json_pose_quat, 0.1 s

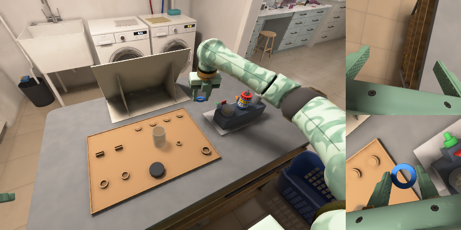R 581 -361 125, 14 -6 -99, -36 -93 1, 41. L 476 363 80, 42 0 -91, 0 -100 0, 110. Base. Head -25 44. Camera 161 -35 527, 65 -30 -70, -42 -91 0
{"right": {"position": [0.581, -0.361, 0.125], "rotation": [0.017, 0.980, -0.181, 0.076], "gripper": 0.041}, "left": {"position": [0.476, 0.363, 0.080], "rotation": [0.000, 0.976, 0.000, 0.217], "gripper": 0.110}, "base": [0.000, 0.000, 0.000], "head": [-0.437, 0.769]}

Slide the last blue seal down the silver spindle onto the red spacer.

{"right": {"position": [0.554, -0.417, 0.153], "rotation": [0.025, 0.973, -0.206, 0.101], "gripper": 0.033}}
